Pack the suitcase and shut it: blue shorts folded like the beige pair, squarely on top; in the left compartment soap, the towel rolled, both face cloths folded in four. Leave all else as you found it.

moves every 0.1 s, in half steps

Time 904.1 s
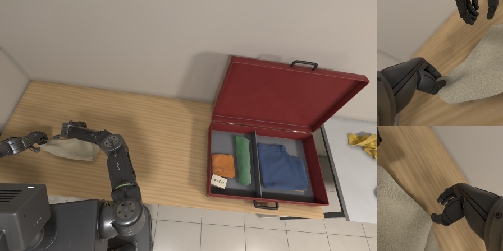C563 R374778366504599487473513595031t513520604i518563605m504564605r489565602l477566592e446706321 L330780352500600500494500400000t515462601i513449605m503452605r489456602l477455592e302689275

R509520481492504497500t500495501i500501501m500499501e496528487
R511518482492504497500e495526488
R508520482490502498500t499492501
R508518485490502498500
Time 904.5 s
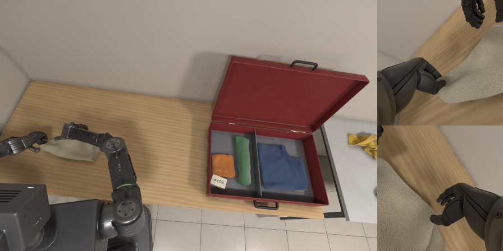C563 R375781363505598482475519595035t513516604i518563606m504563605r489565602l477566592e446711319 L330780352500600500494500400000t515462601i513449605m503452605r489456602l477455592e302689275

R508518488
R506516492
R505516493
R504516496
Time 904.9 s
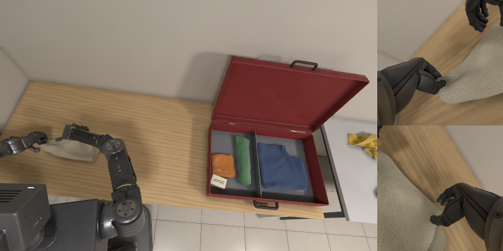C563 R375784362505598480475521595036t513515604i518563606m504563605r489565602l477566592e445712318 L330780352500600500494500400000t515462601i513449605m503452605r489456602l477455592e302689275

R503516497
R503514497
R503514497
R503514497
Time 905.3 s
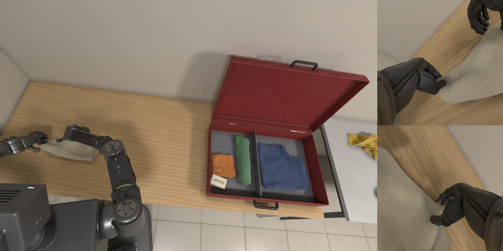C563 R376787362505598480475521595036t513515604i518563606m504563605r489565602l477566592e444714317 L330780352500600500494500400000t515462601i513449605m503452605r489456602l477455592e302689275

hold
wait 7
R504498499
hold
hold
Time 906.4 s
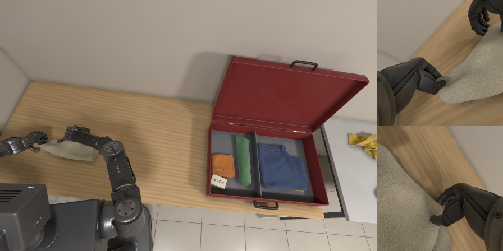C563 R376788362505598480475521595036t513515604i518563606m504563605r489565602l477566592e444714316 L330780352500600500494500400000t515462601i513449605m503452605r489456602l477455592e302689275

hold
R503498494t500503500i500498500m500498500r500497500l500499500
R503498492t500507499i500496499r500492500l500493500
R505500490t500502500i500497500m500498500r500498500l499500500
R505500490t500504500i500494500m500495500r500494500l500497500
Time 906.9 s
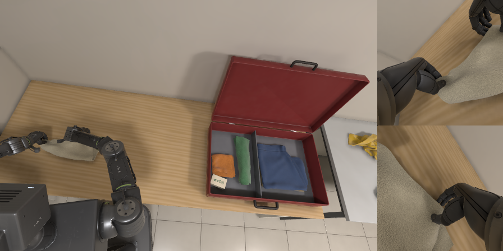C563 R376788361505598480475521595029t513519604i518560605m504562605r489559602l477562592e445715317 L330780352500600500494500400000t515462601i513449605m503452605r489456602l477455592e302689275

R505500490t500503501m500495500l500497500
R505498490t500503500i500494500m500495500r500494500l500493500
R506498489t500504500i500496500m500495500r500496500l500497500
R506496489t500505500i500494500m500495500r500494500l500496500
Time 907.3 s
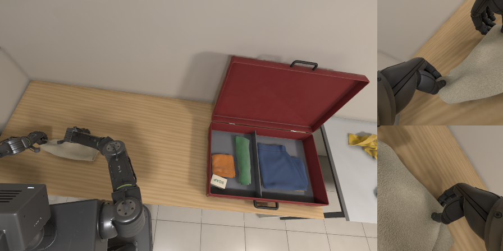C563 R376788360505598480475521595020t513522604i518554606m504556605r489555602l477558592e446715317 L330780352500600500494500400000t515462601i513449605m503452605r489456602l477455592e302689275

R505496490i500494500m500495500r500494500l500495500
R503496489t500504500i500494500m500494500r500494500
R505496490t500505500i500494500m500494500r500494500l500494499
R505496490t500505500i500494500m500494500r500494500l500494499
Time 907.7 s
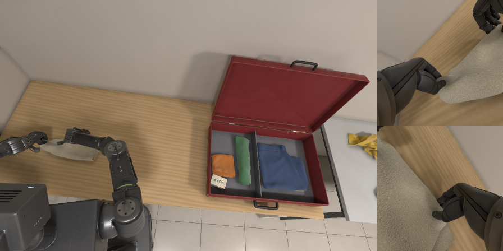C563 R377788359505598480475521595009t513527605i518548606m504549606r489548603l477553592e447715317 L330780352500600500494500400000t515462601i513449605m503452605r489456602l477455592e302689275

R505494490t500505500i500493499m500494500r500494499l500494500
Rt500506500i500493499m500494500r500494499
R504494496t500506500i500493498m500494500r500494500l500495500
R503494497t500508499m500494499l500494500
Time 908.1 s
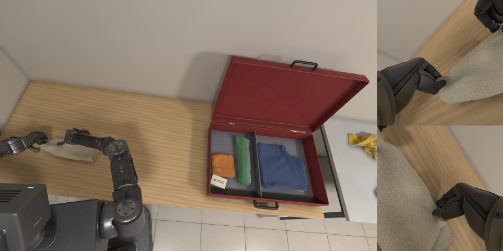C563 R377787358505598480475521595002t513529606i518543606m503543606r489541602l477547592e448715318 L330780352500600500494500400000t515462601i513449605m503452605r489456602l477455592e302689275

Rt500513496i499493497m500496498l500493500
Rt502526490i498486494m501492496
R501496499t504536482i497480490m501489494
Rt505537480i497478489m501488493
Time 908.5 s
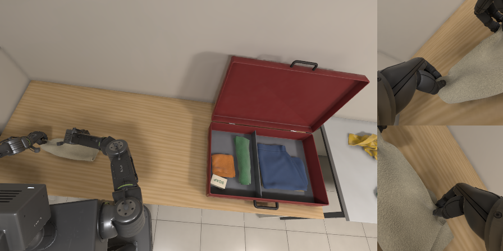C563 R377787358505598480475521595000t512531606i516543606m504542606r489538603l477540592e448715318 L330780352500600500494500400000t515462601i513449605m503452605r489456602l477455592e302689275

hold
R503498497
hold
hold
R504488499503500500500
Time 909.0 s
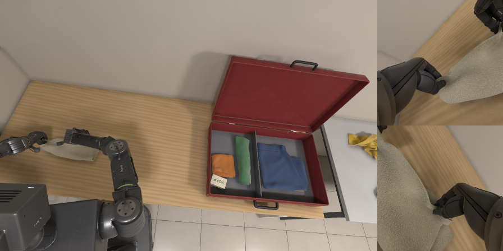C563 R377787358505598480475521595000t513532605i519543606m503541606r489538603l477540592e448715318 L330780352500600500494500400000t515462601i513449605m503452605r489456602l477455592e302689275

R504476499506500500500
R506468500507500502500
R506464500508500503500
R506464500508500503500
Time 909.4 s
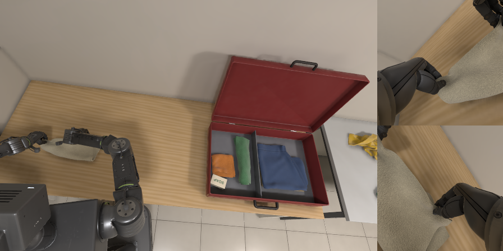C563 R377782358504599484475517595000t513532605i519543606m503541606r489538603l477540592e451713320 L330780352500600500494500400000t515462601i513449605m503452605r489456602l477455592e302689275

R504466499508500503500
R504476499
hold
hold
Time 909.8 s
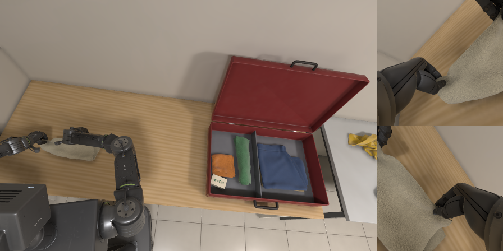C563 R378779358503599487475514596000t513532605i519543606m503541606r489538603l477540592e453712321 L330780352500600500494500400000t515462601i513449605m503452605r489456602l477455592e302689275

R501496499
hold
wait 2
R508486500503500500500 L509486498501500499500
R516472499506500500500 L516472499503500500500
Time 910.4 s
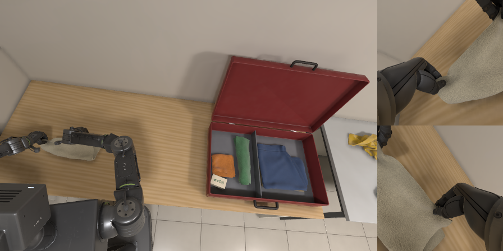C563 R378778359503599487475513596000t513532605i519543606m503541606r489538603l477540592e453712321 L330779352500600500494500400000t515462601i513449605m503452605r489456602l477455592e302689275

R521462499507500502500 L520460501504500499500
R523458498508500503500 L523456501506500500500
R523458498508500503500 L523456501
R523458501510500502500 L521456499506500500500
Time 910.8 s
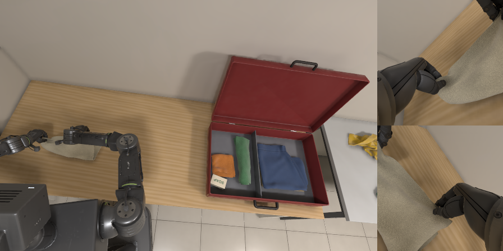C563 R381771359502600492475508596000t513532605i519543606m503541606r489538603l477540592e459710323 L333772352500600503494503400000t515462601i513449605m503452605r489456602l477455592e300687273

R525458501510500502500 L523454501
R527456500508500503500 L527454500504500499500
R533454497511500503500e540476514 L531452498506500500500e499482499
R538450497511498503500 L538448497507500499500
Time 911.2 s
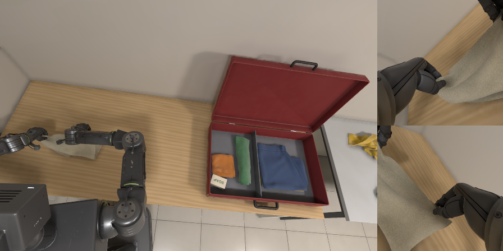C563 R385764359501600498475502597000t513532605i519543606m503541606r489538603l477540592e465707325 L337765353500600506494506400000t515462601i513449605m503452605r489456602l477455592e300685272

R543448496514498503500 L543446496508500500500
R545446496514498503500e553464514 L545444496508500500500
R548446496514498503500e552450515 L547444495508500500500
R548446496513498505500e552440515 L548444496510500499500
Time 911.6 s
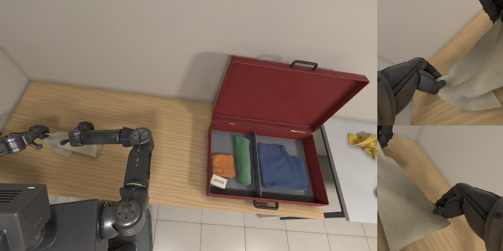C563 R392756359498600506474494596000t513532605i519543606m503541606r489538603l477540592e473701328 L344756352500599511494511401000t515462601i513449605m503452605r489456602l477455592e299683271

R550446495513498505500e548432513 L548444496
R550446495513498505500e548428510 L550444498509500498500
R550446495514498503500e546432506 L550444495507502499500
R550446495513498502500e545442502 L550444495508500500500
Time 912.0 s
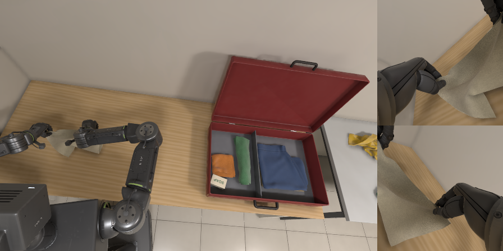C563 R400747359496599514473485595000t513532605i519543606m503541606r489538603l477540592e482690330 L352747352501599515494515401000t515462601i513449605m503452605r489456602l477455592e299681272

R551446494511498503500e547442498 L550444495508500500500
R553448492510498502500e550442495 L550448492508498500500
R554450491507498502500e549446491 L551448491510498499500
R554450491507498502500 L553450489
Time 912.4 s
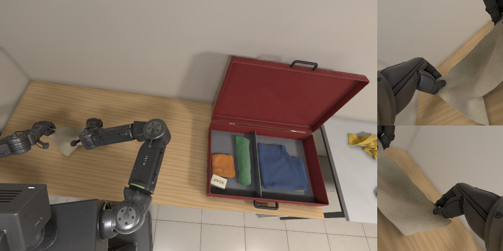C563 R408739358494598519472480594000t513532605i519543606m503541606r489538603l477540592e490681329 L360739351501598520495520402000t515461601i513449605m503452605r489456602l477455592e300679274

R554450491507498502500 L554450491508498500500
R554450491507498502500 L554450491508498500500
R554450491507498502500 L554450491508498500500
R554452491507498502500 L553450489508498500500
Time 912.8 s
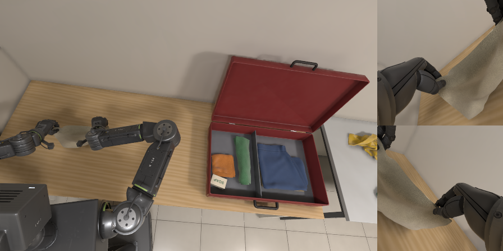C563 R416731357493597523471475593000t513532605i519543606m503541606r489538603l477540592e499676326 L368731350501597525496525403000t515461601i513449605m503452605r489456602l477455592e303677278

R554450491508498503500 L553450489508498500500e521478532
R554452491508498503500e559474470 L551450491508498500500
R554450491508498503500 L553450489510500499500
R550454489507498502500 L549452491
